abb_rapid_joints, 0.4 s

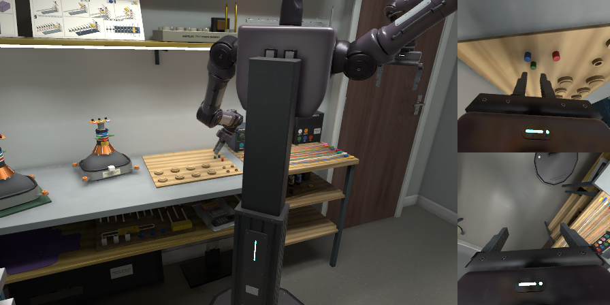R joints 28 134 -5 135 -77 46 139, 286 -362 505, 0 0 -100, 19 98 0, 110. L joints 16 22 -11 64 -3 -95 128, 455 428 56, -28 41 -86, -83 -56 0, 27. Torso joints 900. Base. Camera -1006 -219 661, 87 34 -36, 38 -93 3
T_ROB_R: MoveAbsJ [27.6,134.4,-4.8,135.1,-76.9,46.5,138.8], vmax, fine, tool0;
T_ROB_R: g_MoveTo 110.0;
T_ROB_L: MoveAbsJ [15.7,22.0,-10.9,63.6,-2.9,-94.6,128.2], vmax, fine, tool0;
T_ROB_L: g_MoveTo 26.7;
Set_torso [899.9];
Set_base [0.0,0.0,0.0];

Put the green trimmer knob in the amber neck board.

T_ROB_L: MoveAbsJ [16.1,21.9,-11.1,62.4,-2.8,-93.8,128.1], vmax, fine, tool0;
Set_base [0.1,-0.1,0.0];
